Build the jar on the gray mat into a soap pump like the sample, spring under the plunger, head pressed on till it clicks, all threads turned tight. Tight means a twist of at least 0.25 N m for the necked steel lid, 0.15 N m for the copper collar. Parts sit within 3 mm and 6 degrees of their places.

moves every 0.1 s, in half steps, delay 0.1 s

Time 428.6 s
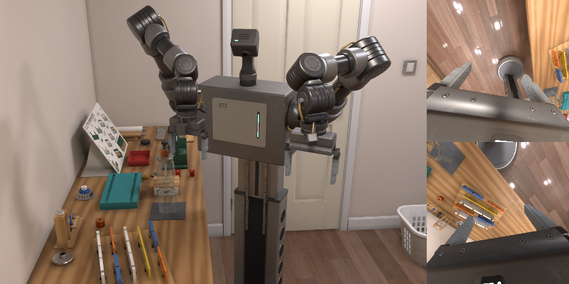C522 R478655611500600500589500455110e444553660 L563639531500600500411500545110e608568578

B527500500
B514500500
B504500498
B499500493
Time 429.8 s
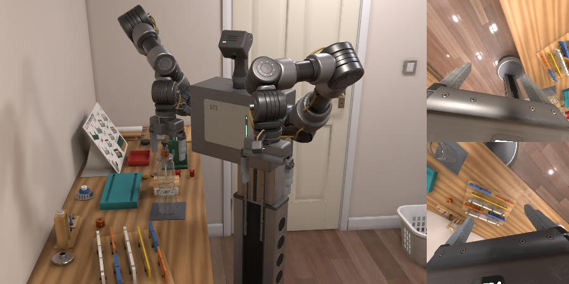C522 R461655615500600500580500440110e435553665 L530639521500600500420500560110e584568558

L498500498 B500500436
B500500431
B500500427
R499500504 B500500424
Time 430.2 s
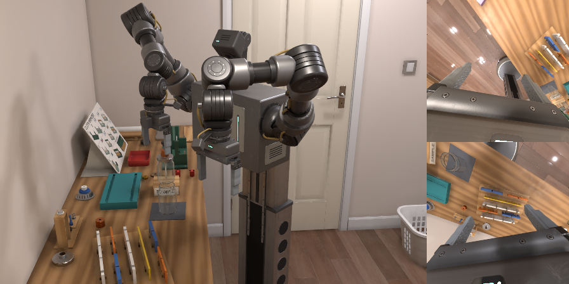C522 R450655630500600500566500425110e434553684 L499639524500600500434500575110e559568550

L501498504 B500500420
B500500419
B500500417
B500500417
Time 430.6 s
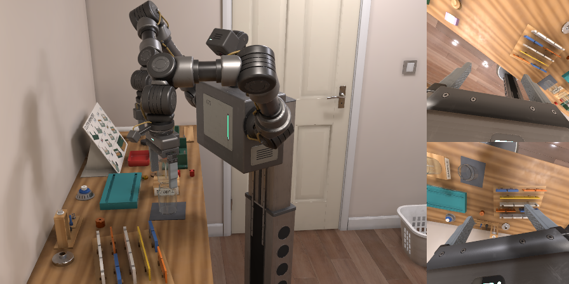C522 R440655652500600500546500411110e438553708 L462639537500600500454500589110e528568548

B500500416
B500500416
B500500418
B500500418
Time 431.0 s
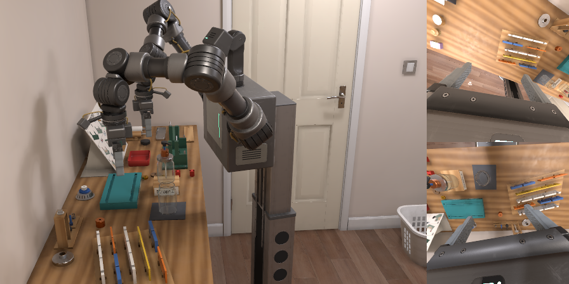C522 R436655676500600500523500403110e448553731 L429639560500600500477500597110e495568553

B500500420
B500500424
B500500428
B500500433
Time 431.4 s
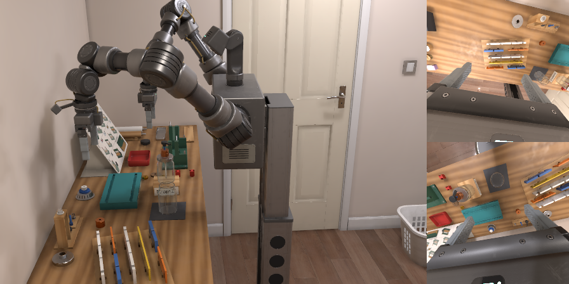C522 R438655699500600500499500400110e463553750 L404639588500600500501500600110e466568566

B500500436
B500500441
B500500448
B500500453
